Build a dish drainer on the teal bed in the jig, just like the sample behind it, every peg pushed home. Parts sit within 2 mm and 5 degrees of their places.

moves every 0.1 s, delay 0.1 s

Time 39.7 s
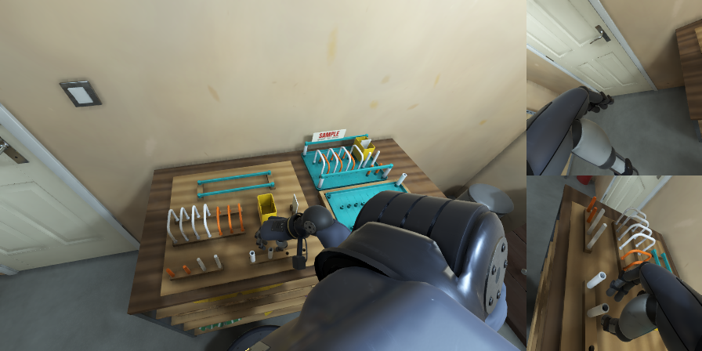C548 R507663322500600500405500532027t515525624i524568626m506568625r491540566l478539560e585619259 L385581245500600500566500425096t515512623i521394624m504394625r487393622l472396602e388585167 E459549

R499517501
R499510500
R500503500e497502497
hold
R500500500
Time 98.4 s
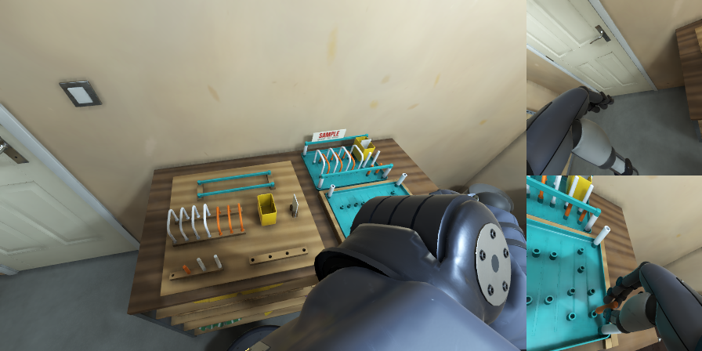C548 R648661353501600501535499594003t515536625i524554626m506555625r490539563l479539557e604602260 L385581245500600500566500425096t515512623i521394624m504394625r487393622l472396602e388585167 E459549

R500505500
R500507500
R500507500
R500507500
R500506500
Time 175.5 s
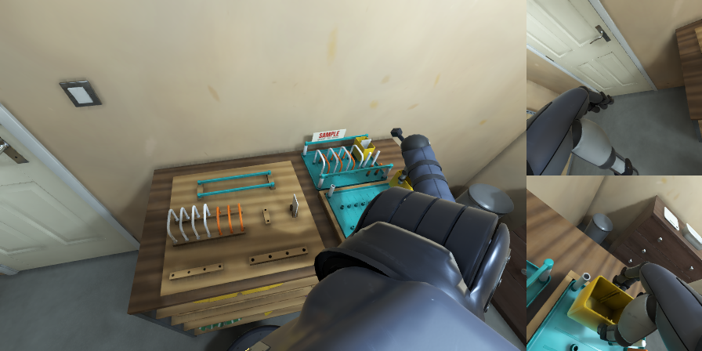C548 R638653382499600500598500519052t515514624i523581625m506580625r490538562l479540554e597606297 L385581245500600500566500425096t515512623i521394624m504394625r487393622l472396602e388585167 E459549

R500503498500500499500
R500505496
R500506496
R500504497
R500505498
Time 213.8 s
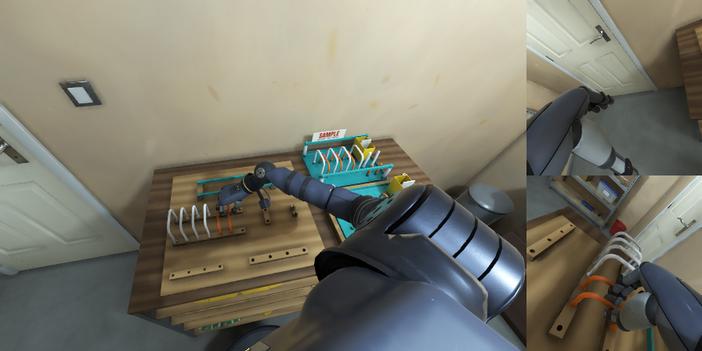C548 R470667356482598496403482481005t515537625i524557625m506557626r490540563l479539557e566614321 L385581245500600500566500425096t515512623i521394624m504394625r487393622l472396602e388585167 E459549

hold
Rt500503499r500499500l501500499
hold
hold
Rr500499500
hold
Rm500499500
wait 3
R500494500
R500487500
R501477500
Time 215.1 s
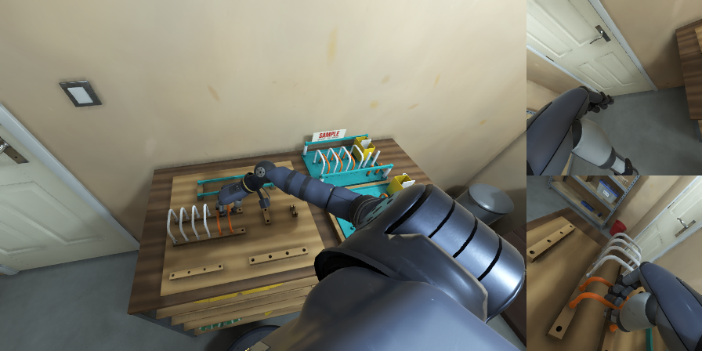C548 R470666356482598496403482481005t515537625i524557625m506557626r490539563l479539556e566614321 L385581245500600500566500425096t515512623i521394624m504394625r487393622l472396602e388585167 E459549

R502472500500501500500
R506478503500504500500
R512488506500509500500
R524494511500517500500
R536495516500524500500
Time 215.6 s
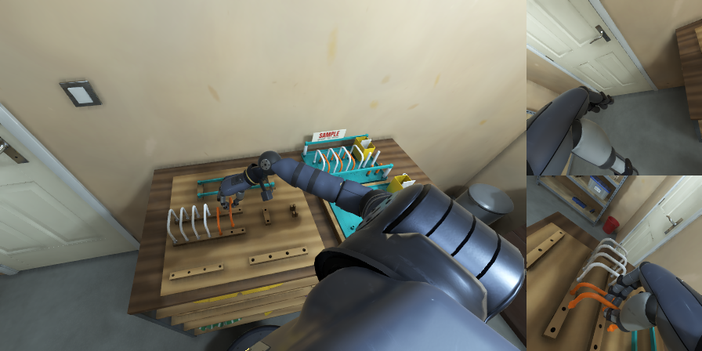C548 R474656358482598498402482491005t514537625i524557625m506557626r490539563l479539556e572610323 L385581245500600500566500425096t515512623i521394624m504394625r487393622l472396602e388585167 E459549

R544495518500529500500
R547493518500532500500e539489474
R548493516500534500500e532496466
R548493515500534500500e524504460
R548494513500534500500e514513455
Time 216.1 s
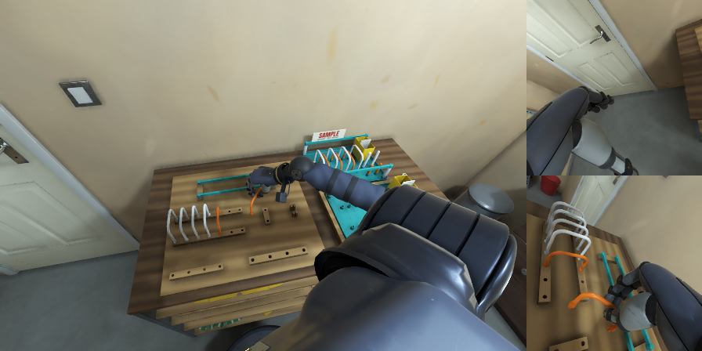C548 R500652368484598509415482550005t514537625i523557625m506557626r490539563l479539556e594605306 L385581245500600500566500425096t515512623i521394624m504394625r487393622l472396602e388585167 E459549

R549494512500534499500e504519452
R550494511500534499500
R550494509500535499500
R550495506499535499500
R549494505499535499500
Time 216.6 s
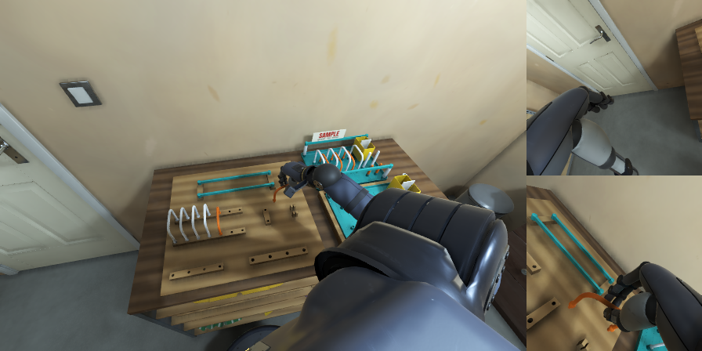C548 R524648373491598516455482588005t514537625i523557625m506557626r490539563l479539556e594613287 L385581245500600500566500425096t515512623i521394624m504394625r487393622l472396602e388585167 E459549

R549494503499535499500
R549495502500534499500
R549495500500534499500
R549495498499535499500
R549494496499535499500
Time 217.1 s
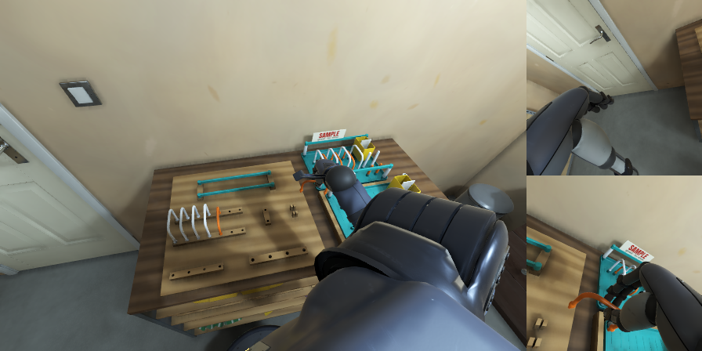C548 R551645374501598518515482597005t514537625i523557625m506557626r490539563l479539556e583622272 L385581245500600500566500425096t515512623i521394624m504394625r487393622l472396602e388585167 E459549

R549495495499534499500e479510501
R549495493499534500500e482508505
R549495491499534500500e483508510
R549496489498535500500e484507513
R548500488498534500500e486505515
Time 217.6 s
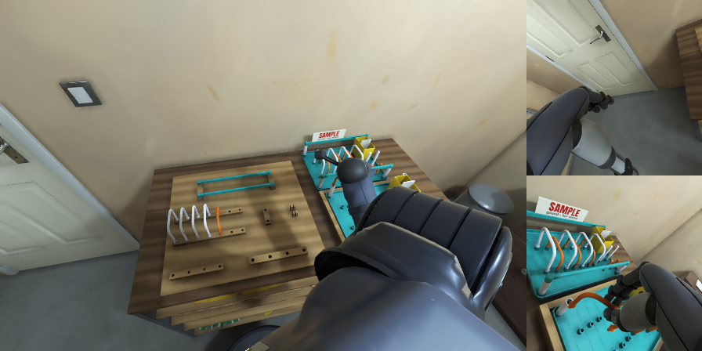C548 R579641371511598514570482570005t514537625i523557625m506557626r490539563l479539556e573627272 L385581245500600500566500425096t515512623i521394624m504394625r487393622l472396602e388585167 E459549

R547511487499533500500e487505511
R544524486499531500500e488505508
R535533487498525500500e489504505
R524535490498518500500e490503502
R512528494499510500500e492502501
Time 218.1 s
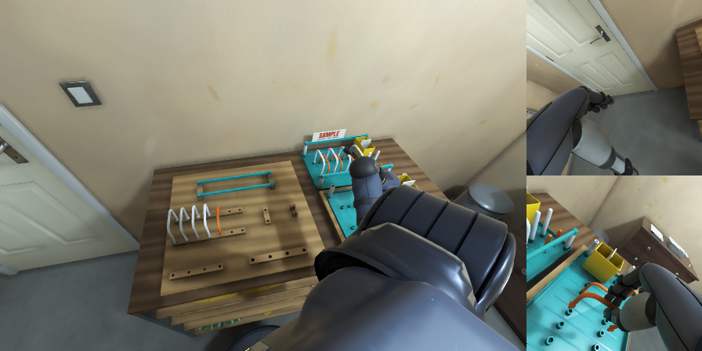C548 R601650364516599505595483525005t514537625i523557625m506557626r490539563l479539556e567629277 L385581245500600500566500425096t515512623i521394624m504394625r487393622l472396602e388585167 E459549

R504517498500504500500e496501500
R501508499
hold
R499501500499500500500
hold
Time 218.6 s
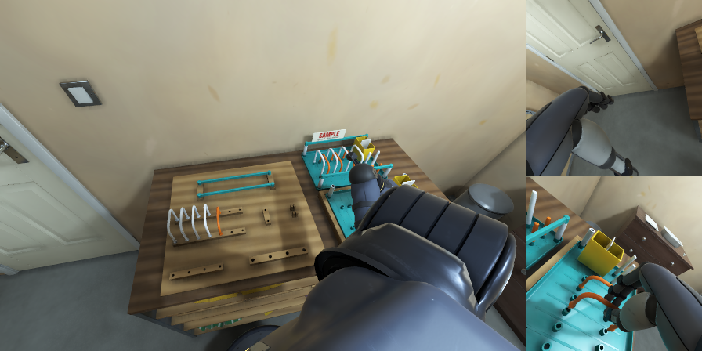C548 R604657363516599504597483519005t514537625i523557625m506557626r490539563l479539556e565630277 L385581245500600500566500425096t515512623i521394624m504394625r487393622l472396602e388585167 E459549

hold
R500502500499500498500
R499503500498500496500
R499503500498500496500
R499502500
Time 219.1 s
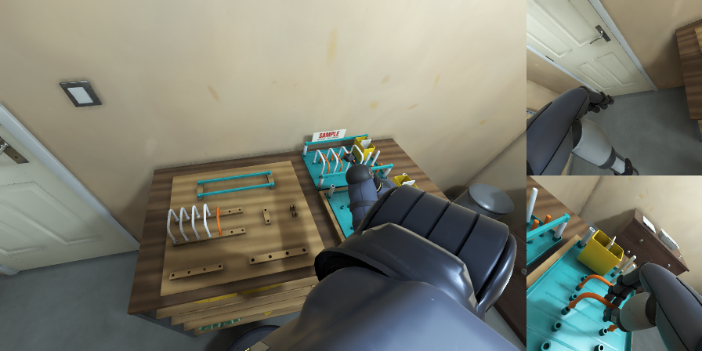C548 R603658363520598501596480519005t514537625i523557625m506557626r490539563l479539556e565630277 L385581245500600500566500425096t515512623i521394624m504394625r487393622l472396602e388585167 E459549

R500504500500501499500
R500506500
R500507500
R500507500
R500507500e504499498
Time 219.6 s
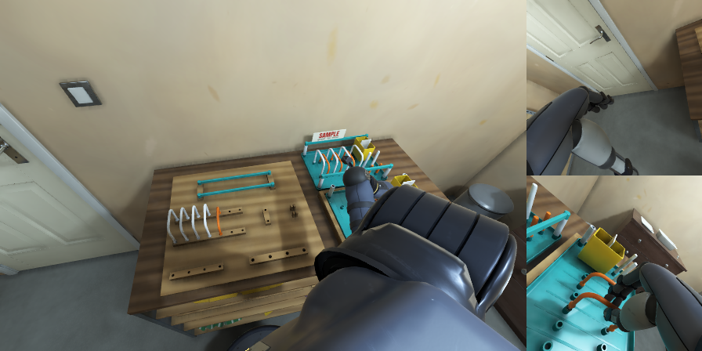C548 R604661363521598501596479518005t514537625i523557625m506557626r490539563l479539556e564630277 L385581245500600500566500425096t515512623i521394624m504394625r487393622l472396602e388585167 E459549

R500506500e508498498
R500505500e509497498
R500504500e508497499
hold
R500501500
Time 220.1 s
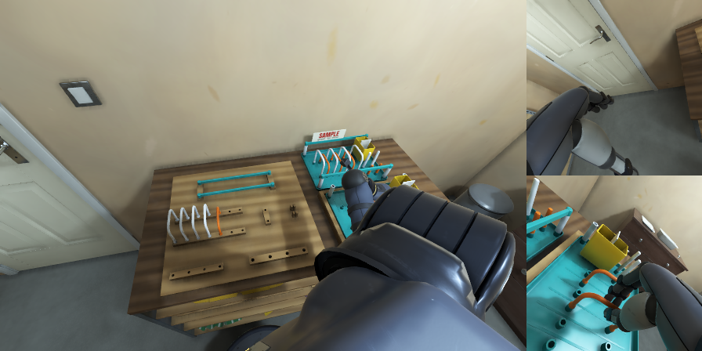C548 R603663363521598501596479518005t514537625i523557625m506557626r490539563l479539556e568629277 L385581245500600500566500425096t515512623i521394624m504394625r487393622l472396602e388585167 E459549

R500501500
hold
Rt500502500r500499500
Rt500501500i500499500m500499500r500499500
Rt500499500i500501500m500501500r500501500
Rt500498500i500503500m500503500r500501500
Rt500496500i500504500m500504500
Rt500495500i500505500m500505500
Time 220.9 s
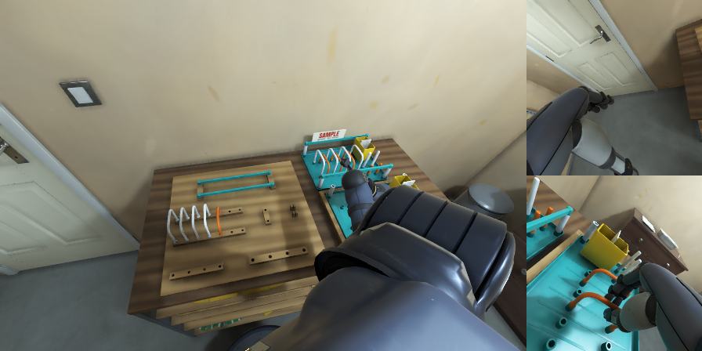C548 R603664363521598501596479518008t514536625i523558625m506559626r490539563l479539556e568629276 L385581245500600500566500425096t515512623i521394624m504394625r487393622l472396602e388585167 E459549

Rt501495499i500504500m500505499r500500501l500500502
Rm500503499
Rr500500502
Rr500501501l500500502
hold
Rr500501501
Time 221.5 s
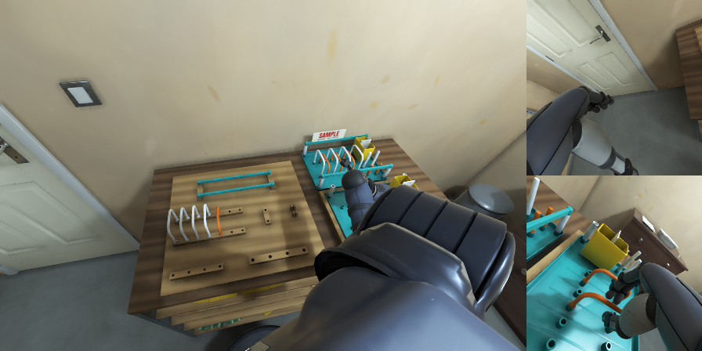C548 R603664363521598501596479518018t515530624i523563625m506564625r491540565l479539559e568629276 L385581245500600500566500425096t515512623i521394624m504394625r487393622l472396602e388585167 E459549

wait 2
R500494500
R499487500500499500500
R496481500500497500500
R491480499499494500500
R479487498499488499500
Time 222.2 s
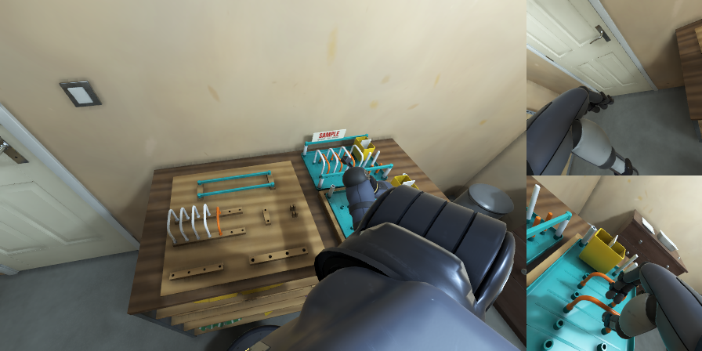C548 R603659363521598501596479520018t515530624i523563625m506564625r491540566l479539560e568629276 L385581245500600500566500425096t515512623i521394624m504394625r487393622l472396602e388585167 E459549

R466495497500480499500e508497477
R455499495500473500500e522490472
R448500494500469500500e526487473
R445500494499467500500e521487476
R443500495499466501500e517488481
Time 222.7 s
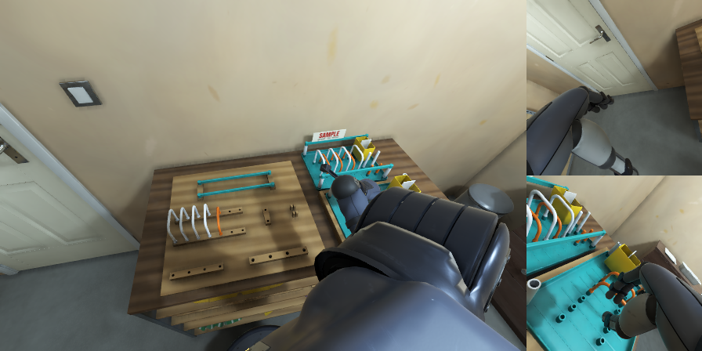C548 R584655361521597509580478555018t515530624i523563625m506564625r491540566l479539560e576625266 L385581245500600500566500425096t515512623i521394624m504394625r487393622l472396602e388585167 E459549

R443500496499466501500e515489486
R443500495499466501500e512492490
R443499495500465501500
R443500496500465501500
R444500496499466500500
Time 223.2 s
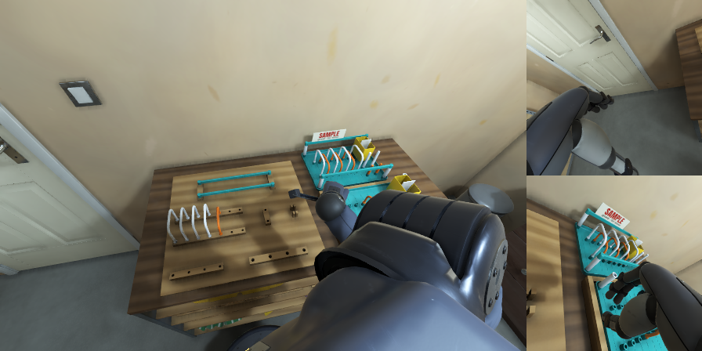C548 R550655359511598519527479594018t515530624i523563625m506564625r491540566l479539560e585619260 L385581245500600500566500425096t515512623i521394624m504394625r487393622l472396602e388585167 E459549

R444500496499466500500e521488525
R444500497499465501500
R444500497498465501500
R443499497498466501500
R443499497499466501500
